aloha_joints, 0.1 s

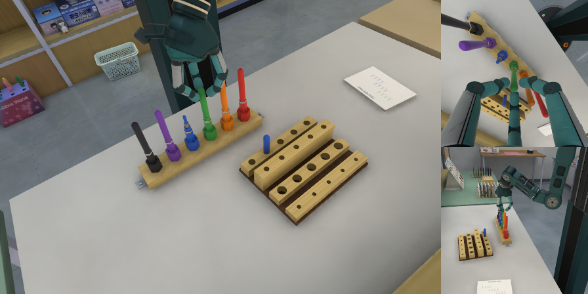R joints 30 -2 125 -29 -93 -142, 321 -199 170, -1 0 -100, -21 98 0, 20, tips 0 -19 152, 16 9 152, -16 9 152. Torso joints 817. Camera 746 -411 546, -56 31 -77, 59 80 -11
[0.521, -0.034, 2.175, -0.500, -1.627, -2.471, 0.14, 0.000, -0.019, 0.152, 0.016, 0.009, 0.152, -0.016, 0.009, 0.152, 0.817]

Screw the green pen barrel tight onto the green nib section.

[0.625, -0.084, 2.227, -0.192, -1.473, -2.886, 0.13, 0.000, -0.017, 0.152, 0.015, 0.008, 0.152, -0.015, 0.009, 0.152, 0.817]
